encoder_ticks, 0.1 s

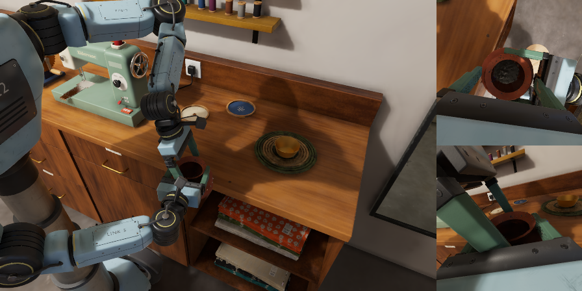R joints 22 -10 -37 60 -83 56 -96, 388 214 122, -5 100 -4, 100 5 0, 90. L joints 88 50 -118 126 52 -66 -91, 385 207 135, 31 0 -95, 2 -100 0, 110. Torso joints 478. Camera 622 -334 742, -20 72 -67, 96 27 0
2304,1936,1631,2725,1109,2688,952,90,3051,2618,711,3482,2634,1298,1010,110,478

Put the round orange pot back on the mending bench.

2303,1938,1626,2738,1103,2681,966,81,3044,2612,708,3475,2626,1296,1016,110,478
